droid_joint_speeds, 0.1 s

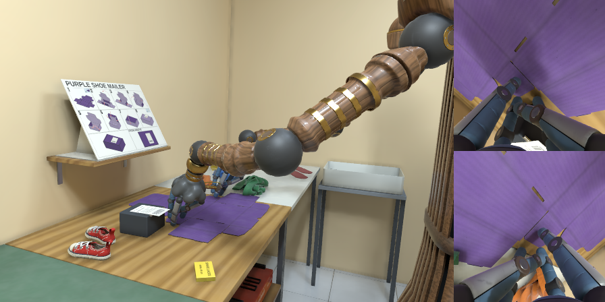R joints 49 54 -92 82 49 -61 37, 808 -233 30, 37 16 -91, 93 -3 37, 0, tips 0 28 160, 32 5 190, -1 35 190, -29 5 189. L joints 41 54 -91 82 45 -62 46, 806 147 30, 37 -16 -91, -93 -3 -37, 0, tips 0 -28 160, 32 -5 190, -1 -36 190, -29 -6 189. Torso joints 401. Base. Camera 206 1184 471, 37 -91 -16, -92 -38 3

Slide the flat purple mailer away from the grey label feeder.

[0.12, -0.03, -0.04, 0.19, -0.07, -0.07, 0.07, 1.00, 0.000, 0.000, 0.000, 0.000, 0.000, 0.000, 0.000, 0.000, 0.000, -0.012, -0.007, -0.001, 0.11, -0.03, -0.04, 0.18, -0.07, -0.07, 0.06, 1.00, 0.000, 0.000, 0.000, 0.000, 0.000, 0.000, 0.000, 0.000, 0.000, 0.000, 0.000, 0.000, 0.000, 0.000, 0.000, 0.00]
